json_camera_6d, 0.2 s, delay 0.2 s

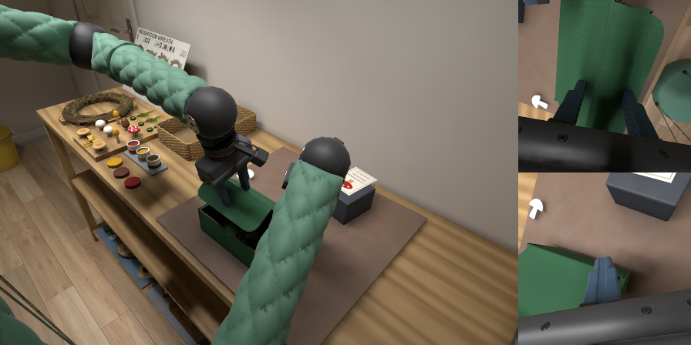R 104 57 766, -4 36 93, 94 32 -9, 0. L -51 43 715, 15 70 70, -68 59 -44, 48. Base. Camera 643, 0 -80 -59
{"right": {"position": [0.104, 0.057, 0.766], "rotation": [0.331, -0.878, 0.347, 0.943, 0.322, -0.085], "gripper": 0.000}, "left": {"position": [-0.051, 0.043, 0.715], "rotation": [0.721, 0.408, -0.559, -0.677, 0.587, -0.444], "gripper": 0.048}, "base": [0.000, 0.000, 0.000]}

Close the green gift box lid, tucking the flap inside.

{"right": {"position": [0.111, 0.090, 0.836], "rotation": [0.068, -0.834, 0.548, 0.915, 0.271, 0.298], "gripper": 0.000}, "left": {"position": [-0.051, 0.043, 0.716], "rotation": [0.721, 0.409, -0.559, -0.677, 0.587, -0.444], "gripper": 0.047}, "base": [0.000, 0.000, -0.001]}
